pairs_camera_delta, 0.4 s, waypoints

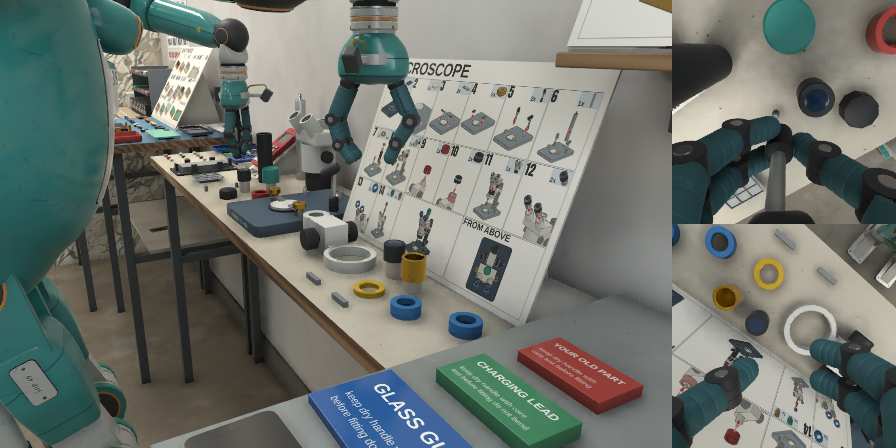R 47 -96 711, 0 95 31, -93 -11 34, 34, tips 0 -26 145, 12 25 147, -12 25 147. L -219 -167 1197, -1 95 31, -15 30 -94, 7, tips 0 12 145, 12 -11 146, -12 -13 147. Base. Camera 305, 0 -95 -31

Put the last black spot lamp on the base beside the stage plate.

R: position x=+0 y=+1 z=+0 grip=+1 thumb thumb_x=+0 thumb_y=+0 thumb_z=+0 index index_x=+0 index_y=+0 index_z=+0 middle middle_x=+0 middle_y=+1 middle_z=+0 | L: position x=+67 y=-9 z=-68 rotation rx=-0.1 ry=-18.7 rz=-4.3 grip=-7 thumb thumb_x=+0 thumb_y=-10 thumb_z=-4 index index_x=+0 index_y=+6 index_z=-2 middle middle_x=+0 middle_y=+10 middle_z=-4 | base forward=+0 left=+0 turn_left=+0.0
